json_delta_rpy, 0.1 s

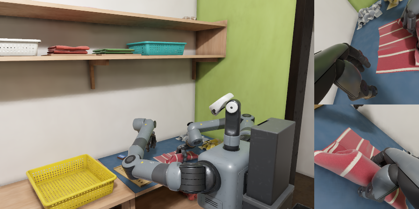R 488 -196 18, 5 -2 -100, 96 -26 6, 28, tips 17 25 124, 26 69 125, 6 71 125, -17 95 121. L 651 -72 92, 6 -2 -100, -35 94 -4, 45, tips 17 -16 124, 26 -78 125, 6 -78 124, -15 -78 121. Base. Camera -389 834 663, 72 -67 -20, -69 -73 -2

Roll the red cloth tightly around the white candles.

{"right": {"grip": 0.29}, "left": {"position": {"x": 0.9, "y": -8.5, "z": -4.9}, "rotation": {"roll": 0.1, "pitch": 0.0, "yaw": -3.2}}}
